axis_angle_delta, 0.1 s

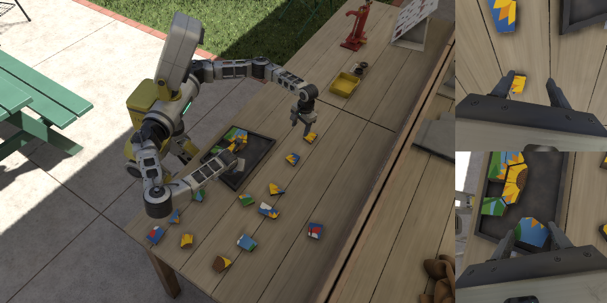R 348 -87 66, -5 53 -85, 100 9 0, 68. L 561 199 79, 0 0 -100, -82 58 0, 65. Base. Camera 617 -871 1173, -22 59 -78, 94 35 0

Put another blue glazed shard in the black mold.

right position: -2.7 3.4 -0.7; rotation: -0.01 -0.01 1.00 7.1; gripper: 5.8
left position: 0.0 0.0 0.0
base: 0.0 0.0 0.0
